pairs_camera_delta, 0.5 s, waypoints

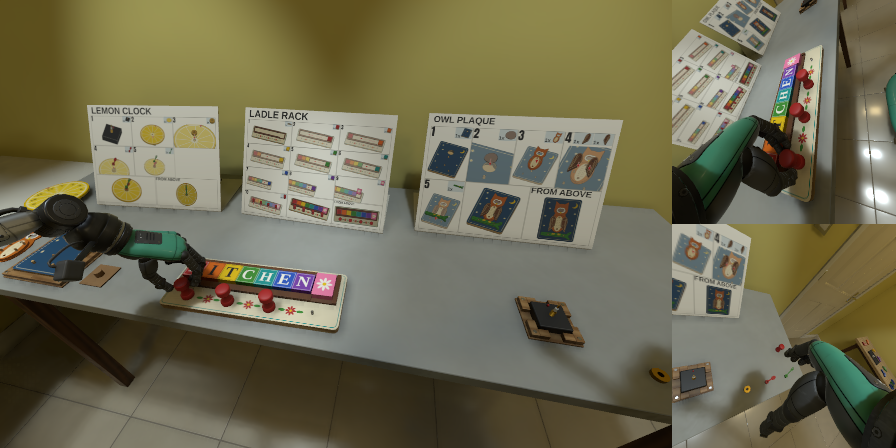R 480 48 276, 2 78 63, 84 -35 41, 96, tips 15 -12 123, 21 106 124, 4 106 125, -13 107 122, -28 104 102. L -314 118 560, -1 77 64, -90 27 -34, 30, tips 15 -24 124, 24 -69 125, 6 -68 124, -10 -42 56, -22 -42 51. Base. Head 11 32. Camera 495, -3 -77 -63

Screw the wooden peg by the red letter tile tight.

R: position x=+0 y=+0 z=+1 thumb thumb_x=+0 thumb_y=+0 thumb_z=+0 | L: position x=-1 y=-1 z=-1 rotation rx=+0.4 ry=-33.3 rz=-27.9 grip=+10 thumb thumb_x=+0 thumb_y=+5 thumb_z=+0 index index_x=+0 index_y=-5 index_z=+0 middle middle_x=+0 middle_y=-6 middle_z=+1 ring ring_x=+0 ring_y=+3 ring_z=+8 little little_x=+1 little_y=+2 little_z=+7 | head pan=+0.1 tilt=-0.1
